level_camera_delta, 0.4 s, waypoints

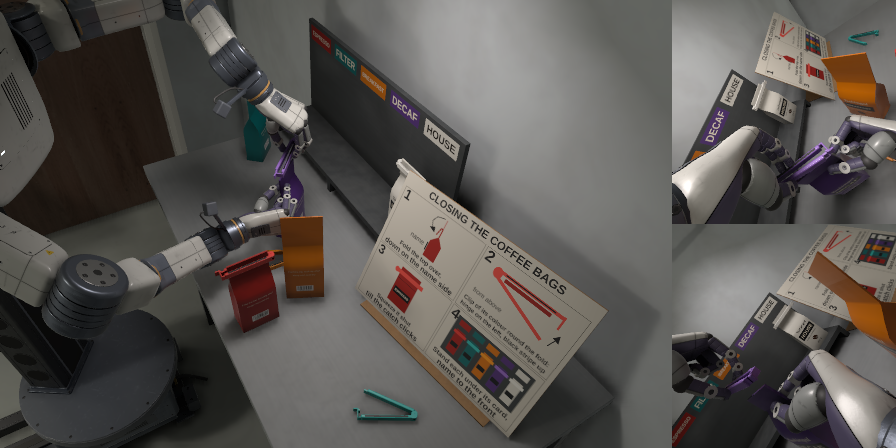R -102 741 849, 30 -9 95, 95 0 -31, 0, tips 16 32 124, 18 46 124, 7 44 67, -10 41 59, -21 41 54. L -92 664 893, 4 98 19, -95 -2 33, 15, tips 15 -28 124, 23 -59 125, 7 -58 126, -10 -41 60, -21 -41 54. Base. Camera 891, 1 71 71, 100 -1 0

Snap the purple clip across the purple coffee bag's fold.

R500500500499500500500t499505499i501495498m500500501r500500500l501500501 L498516498499500500487t500492498i500503499m500504498r500500500l501500500 B500500500
